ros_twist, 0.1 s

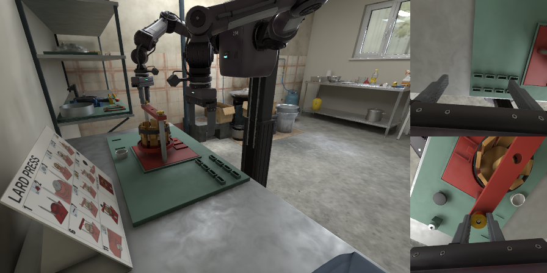R 554 -156 271, 0 0 -100, 81 59 0, 28. L 505 332 264, 0 0 -100, 0 -100 0, 110. Base. Camera 785 830 451, -48 -80 -36, -86 51 0

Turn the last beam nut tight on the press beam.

right_twist: {linear: {x: 0.000, y: 0.000, z: 0.000}, angular: {x: -0.01, y: 0.02, z: -1.94}}
right_gripper: {position: 0.000}
left_twist: {linear: {x: 0.000, y: 0.000, z: 0.000}, angular: {x: 0.00, y: 0.00, z: 0.00}}
left_gripper: {position: 0.110}
cmd_vel: {linear: {x: 0.000, y: 0.000}, angular: {z: 0.00}}
